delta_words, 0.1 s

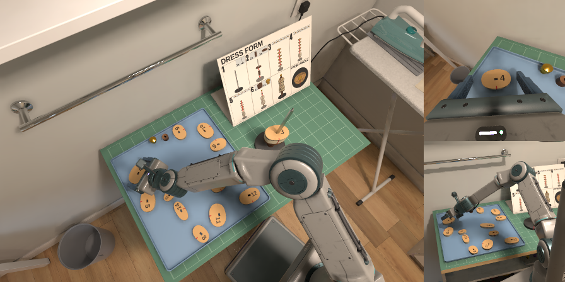R -260 827 219, -70 64 32, 42 0 91, 97. Camera 893, 1 92 38, 100 -1 0

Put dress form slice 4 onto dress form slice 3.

R left 2 down 2 away 2
